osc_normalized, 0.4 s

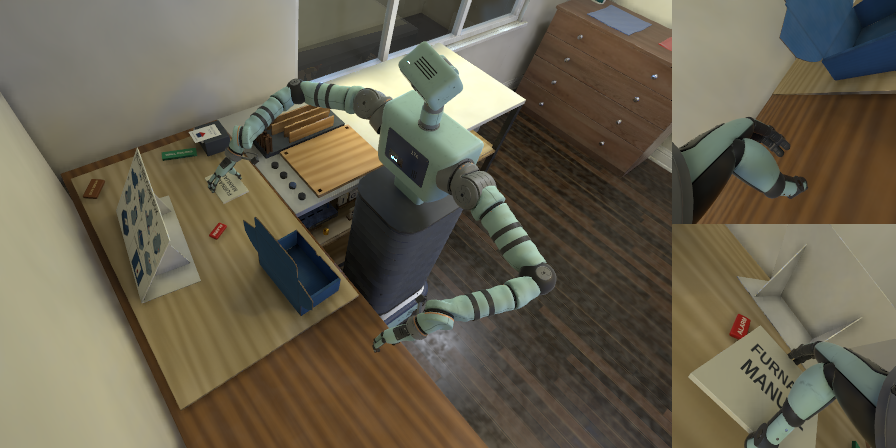R 553 -421 909, 0 -1 -100, 100 2 0, 81, tips 13 -17 99, 18 95 100, 4 96 102. L 469 399 931, 9 -3 -100, -93 35 -9, 40, tips 13 -13 105, 18 -66 105, 4 -65 105. Base. Camera 920 601 2050, -42 -45 -79, -80 59 9

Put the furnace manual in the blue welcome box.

[-0.049, 0.565, 0.029, 0.003, 0.006, 0.010, -1.00, 0.000, 0.000, 0.000, 0.000, 0.000, 0.000, 0.000, 0.000, 0.000, 0.002, 0.001, -0.002, 0.000, 0.000, 0.000, 0.00, 0.000, 0.000, 0.000, 0.000, 0.000, 0.000, 0.000, 0.000, 0.000, 0.000, 0.000, 0.000]
